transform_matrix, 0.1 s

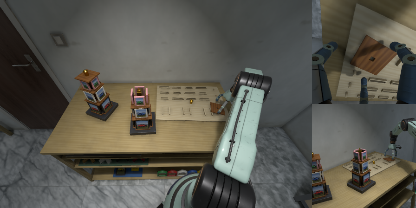R 285 -597 50, 7 8 -99, 72 69 10, 129, tips 0 -73 146, 63 36 147, -63 36 146. Base. Head -34 47. Camera 35 166 764, 56 -38 -74, -56 -83 0
matrix: -0.690 0.720 0.067 0.285 0.724 0.686 0.076 -0.597 0.009 0.101 -0.995 0.050; gripper: 0.129; thumb: 0.000 -0.073 0.146; index: 0.063 0.036 0.147; middle: -0.063 0.036 0.146
base: 0.000 0.000 0.000
head: -0.593 0.826

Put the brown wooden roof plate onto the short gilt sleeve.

matrix: -0.690 0.720 0.067 0.285 0.723 0.686 0.076 -0.597 0.008 0.101 -0.995 0.043; gripper: 0.130; index: 0.062 0.036 0.147
